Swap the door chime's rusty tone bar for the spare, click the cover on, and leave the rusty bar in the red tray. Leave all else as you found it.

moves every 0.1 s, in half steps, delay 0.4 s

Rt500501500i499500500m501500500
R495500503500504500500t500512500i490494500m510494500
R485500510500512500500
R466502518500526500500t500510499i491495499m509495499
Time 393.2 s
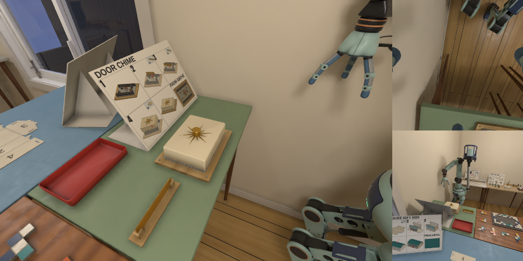C539 R615563386500600501433501426142t500418647i571541647m429541647e647461316

R449506528500542500500t500507499i491495499m509495499
R433508533500552500500t500506500i490495500m510495500
R420514535498560501500t500506500i490494500m510494500
R413520533498562501500t500506500i489494500m511494500
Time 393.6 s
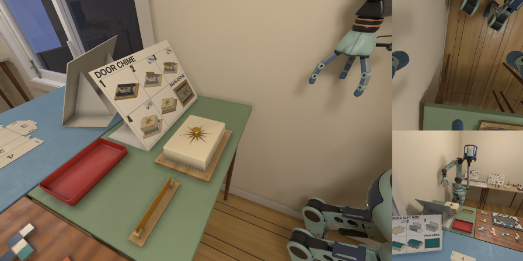C539 R613563387500600501430501429128t500428647i563536647m437536647e646461318

R409524530500564500500t500507500i490494500m510494500
R409528526501564502500t500508500i490494500m510494500
R406534523501564502500t500508500i490494500m510494500
R408538517501560502500t500509500i490494500m510494500
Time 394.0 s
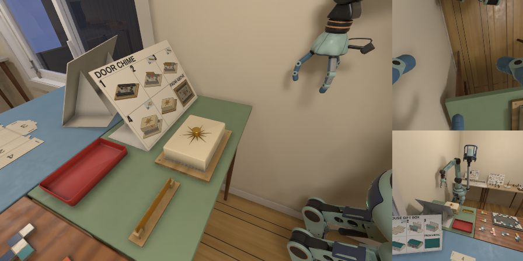C539 R597565395501600500406501465104t500437647i550529647m450529647e640462329

R414538513501556502500t500509500i490494500m510494500
R432530507501544502500t500511500i490494500m510494500
R456522503499530503500t500512500i491495500m509495500
R477512501499516503500t500512500i496497500m504497500
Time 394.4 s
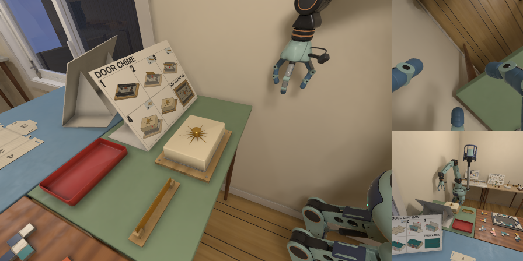C539 R577572401501600500401501512079t500446646i538522647m462522647e628467342

R491506501t500512500i497498500m503498500
Rt500504499i493496498m507496498
Rt500515495i478487490m522487490
Rt500506499i493496498m507496498
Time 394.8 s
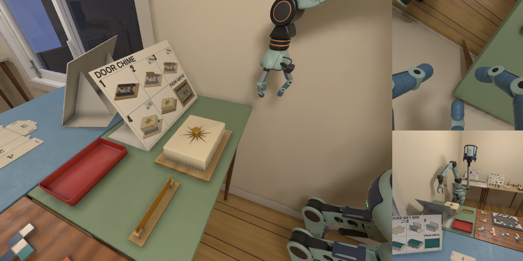C539 R564578402501600500408501540053t500460647i527516647m473516647e618473349

Rt500517495i484491492m516491492 B500501500
Rt500496503i512508505m487507505 B501504500
Rt500494503 B503509500
Ri514508506 B505513500
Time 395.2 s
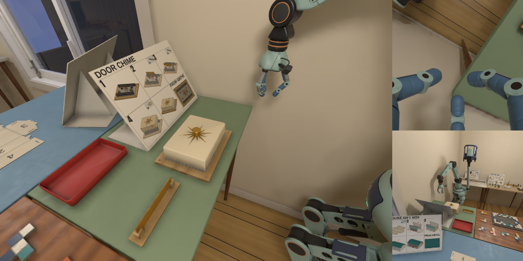C539 R563578402500600500409500541024t500473644i515508642m485508642e618474350

Rm494504502 B506517500
B507521500
B508524500
B509527500
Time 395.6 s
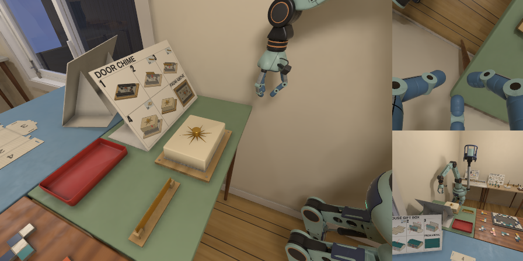C539 R561578401500600500409500541035t500473646i521513645m478512645e616474349

B511531500
B512533500
B512535500
B512536500
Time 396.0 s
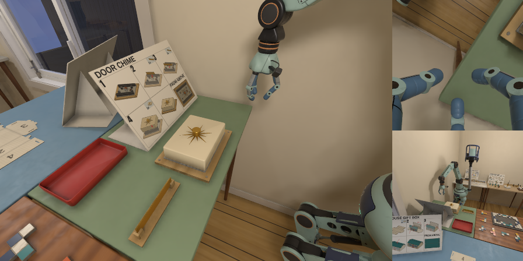C539 R553578396500600500409500541041t500471647i524514647m475514646e608474345

B512538500
B513538500
B513538500
B513537500
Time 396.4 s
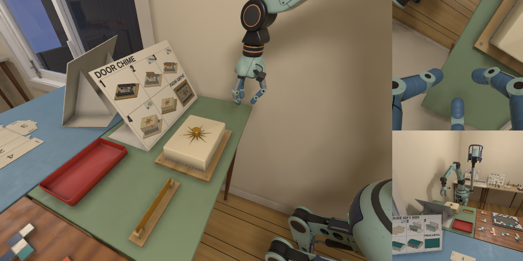C539 R539578389500600500409500541041t500471647i524514647m475514646e595474337

B513537500
B512535500
B511534500
B510531500
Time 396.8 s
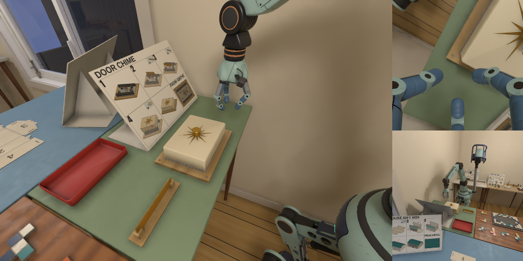C539 R524578380500600500409500541041t500471647i524514647m475514646e580474329

B510528500
B509525500
B507521500
B506518500
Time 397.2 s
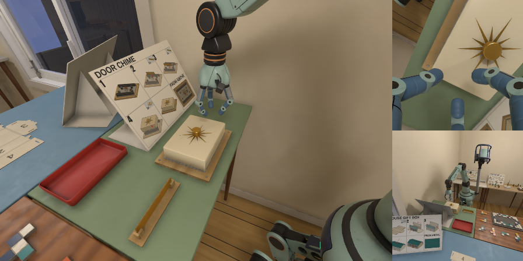C539 R510578372500600500409500541041t500471647i524514647m475514646e566474321

B505514500
B503510500
B502506500
hold
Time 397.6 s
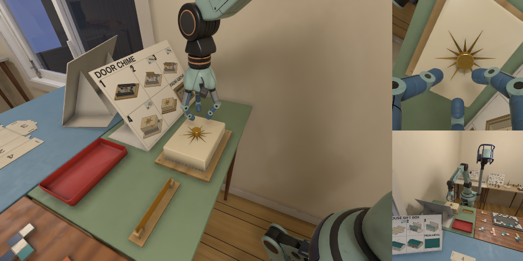C539 R500578367500600500409500541041t500471647i524514647m475514646e555474315

hold
hold
hold
hold
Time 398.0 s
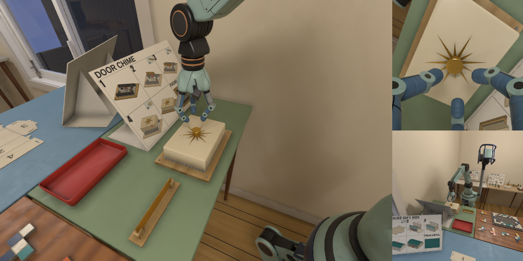C539 R496578365500600500409500541041t500471647i524514647m475514646e551474313

R502514499
R505528497
R508540494
R508544494
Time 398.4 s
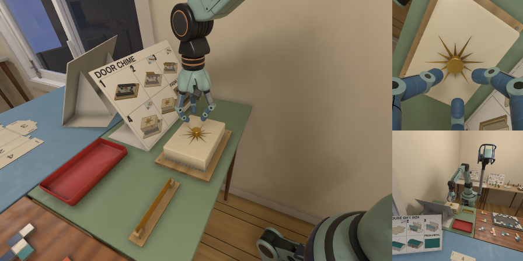C539 R497578365500600500409500541041t500471647i524514647m475514646e551474313

R505542497
R502536499t500506500i495497500m504498500
R502530499
R502524499t500506500m504498500
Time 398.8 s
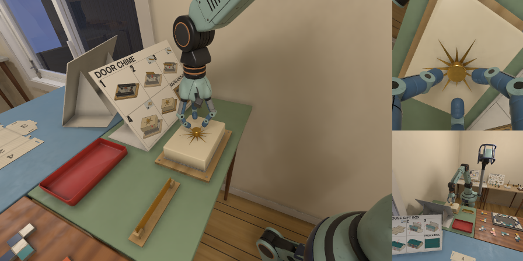C539 R498585365500600500409500541041t500471647i524514647m475514646e550475314

R500514500t500506500i495497500m504498500
Rt500506500i495497500m504498500
Rt500506500i495497500m504498500
Rt500506500i499500500m504497500
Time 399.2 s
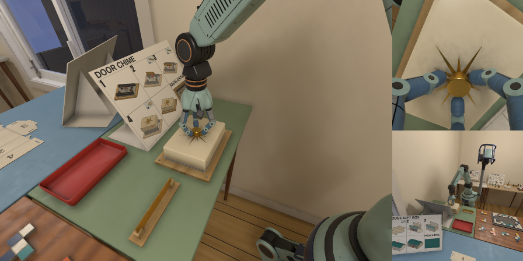C539 R498592364500600500409500541033t500476647i521512647m478513646e547477316

Rt500502499i498499499m501499500
R500500500t500514492i481489489m518490490
Rt500525484i468481476m530483478
Rt500526484i467481475m531482476
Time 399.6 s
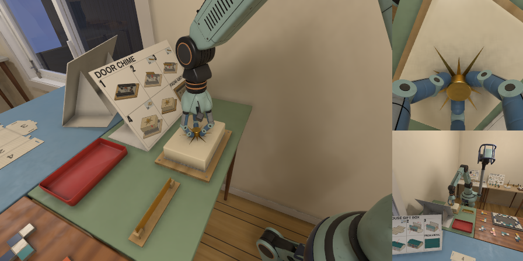C539 R498593364500600500409500541023t500483648i517510648m482511647e547477317

hold
Rt500524485m530483478
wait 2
R500496500
hold
R499496503t500526484i467481474m533482475
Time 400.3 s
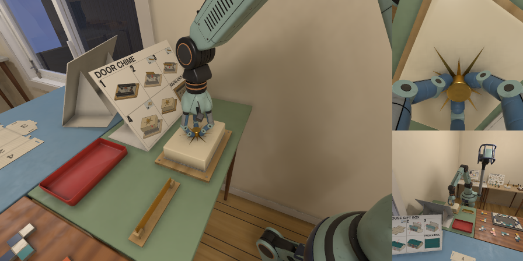C539 R498594364500600500409500541019t500485646i516509646m483510646e547477317

Rt500529481i464479469m536480471
Rt500532478i461477464m538478466
Rt500533476i459477461m540478463
R500490500
R500482500i460477462
R500472500
R500462500t500529480i462478467m537479468
R502450503t500532477i460476461m540477463
R503440508t500530479i461478465m538478466
R510442525t500525484i466481473m533481474
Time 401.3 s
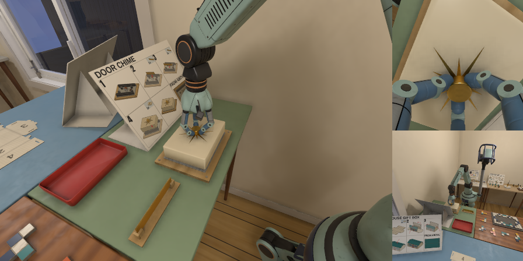C539 R498592364500600500409500541018t500486645i515509646m484510646e547477316

R523462555t500528482i463479469m535479470
R534484578t500531479i461478464m538478466
R539496589t500532477i459477461m540477463
R540500591
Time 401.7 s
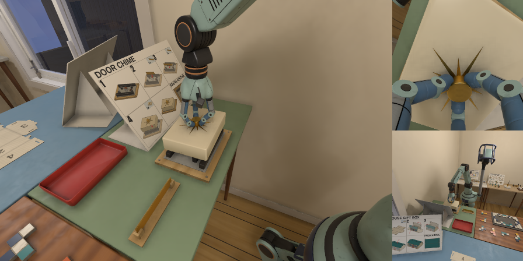C539 R498582365500600500409500541018t500486645i516509646m484510646e551474313

R541500593
R541500596
R540500594
R540500591503500501500
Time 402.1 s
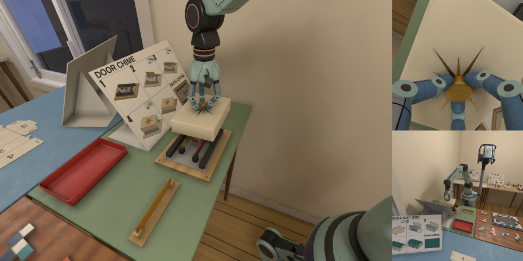C539 R505577380500600499409500541018t500486645i515509646m484510646e552476319

R541500593
R535516580
R524540556
R514558531
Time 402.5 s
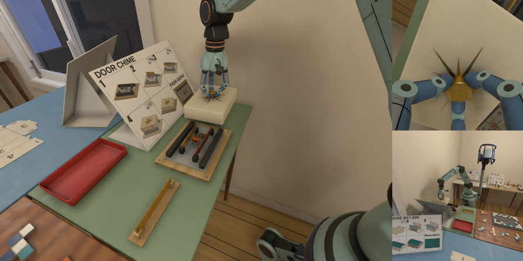C539 R514577400500600499409501541018t500486645i515509646m484510646e552482330

R505570511
R500564500
R499550498
R500532500
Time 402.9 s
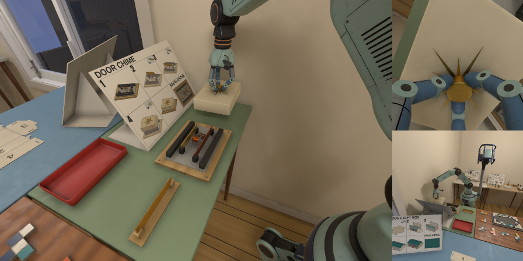C539 R522581417500600500409500541018t500486645i515509646m484510646e553491341

R500522500
R499514498
hold
hold
